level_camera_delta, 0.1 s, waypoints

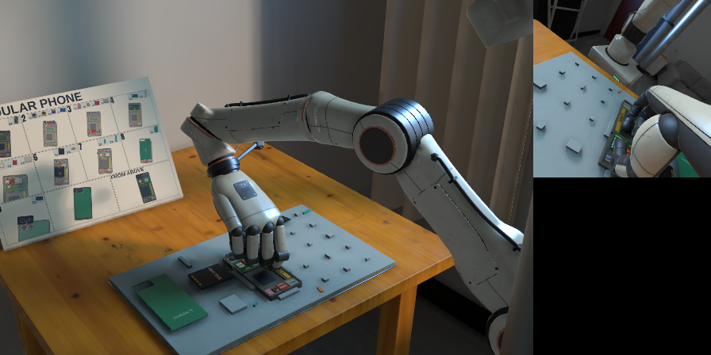R -13 745 1086, 3 100 -4, 60 -5 -80, 8, tips 25 46 152, 25 89 156, 9 61 105, -14 57 93, -30 55 85. Camera 1511, 0 45 89, 100 0 0

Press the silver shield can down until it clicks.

R501512499499500499503t499498503i500500500m500501499r500500500l501500499
